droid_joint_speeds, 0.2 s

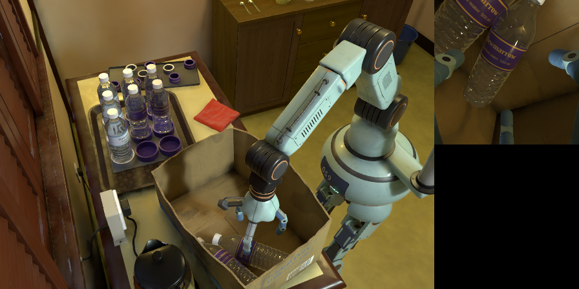R joints -19 26 92 2 52 156, 517 187 108, 8 8 -99, -74 -66 -11, 106, tips 0 -61 147, 53 31 147, -53 31 147. Torso joints 316. Base. Camera 835 645 1021, -28 -62 -73, -91 41 0

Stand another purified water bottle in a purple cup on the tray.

[-0.11, 0.13, 0.25, -0.01, -0.38, 0.10, 0.26, 0.000, 0.000, 0.000, 0.000, 0.000, 0.000, 0.000, 0.000, 0.000, 0.000, 0.000, 0.000, 0.00]
